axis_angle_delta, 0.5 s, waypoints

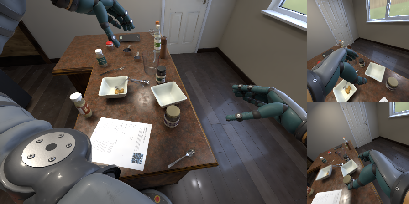R 433 1 1205, -8 85 -52, 98 15 9, 96, tips 15 -11 123, 21 105 125, 4 105 125, -12 105 122, -28 103 103. L 389 377 1315, 29 -39 -87, -94 -27 -19, 80, tips 15 0 125, 21 -95 126, 4 -96 125, -12 -96 122, -27 -94 108. Camera 115 49 1471, 51 39 -76, 61 -80 0

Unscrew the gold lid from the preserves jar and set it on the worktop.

right position: 0.4 3.4 -7.5; rotation: 0.22 0.63 -0.74 7.4; thumb: 0.0 0.0 0.0; index: 0.0 0.0 0.1; middle: 0.0 0.0 0.0; ring: 0.0 0.0 0.0; little: 0.0 0.0 0.0
left position: 2.8 -2.6 -7.4; rotation: 0.38 0.02 -0.93 34.7; gripper: 8.3; thumb: 0.0 0.3 0.0; index: 0.0 -0.1 0.0; middle: 0.0 0.1 0.0; ring: 0.0 0.0 0.0; little: -0.1 -0.3 -0.2
